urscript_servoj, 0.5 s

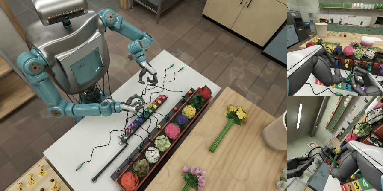R joints 22 10 -40 95 81 -7 32, 499 84 1027, 8 98 15, 100 -9 2, 2, tips 18 34 106, 18 57 108, 6 45 62. L joints 42 39 -34 137 26 -89 99, 483 133 1081, 34 -60 -72, -88 -47 -2, 12, tips 17 -28 106, 18 -66 108, 7 -44 74. Torso joints 336. Base. Camera 808 -325 1945, -30 40 -87, 74 67 5
servoj([0.3916, 0.1696, -0.6984, 1.6570, 1.4170, -0.1298, 0.5672]) # right
rq_move(250) # right
set_thumb([0.018, 0.034, 0.106]) # right
set_index([0.018, 0.057, 0.108]) # right
set_middle([0.006, 0.045, 0.062]) # right
servoj([0.7293, 0.6840, -0.5915, 2.3967, 0.4498, -1.5481, 1.7322]) # left
rq_move(222) # left
set_thumb([0.017, -0.028, 0.106]) # left
set_index([0.018, -0.066, 0.108]) # left
set_middle([0.007, -0.044, 0.074]) # left
set_torso([0.336])
set_base([0.000, 0.000, 0.0000])

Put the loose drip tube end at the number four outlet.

servoj([0.3954, 0.1745, -0.7060, 1.6542, 1.4380, -0.1225, 0.5516]) # right
rq_move(255) # right
set_thumb([0.020, 0.051, 0.096]) # right
set_index([0.022, 0.041, 0.097]) # right
servoj([0.7586, 0.5730, -0.7015, 2.3123, 0.3854, -1.5478, 1.7088]) # left
set_middle([0.007, -0.043, 0.074]) # left
set_torso([0.337])
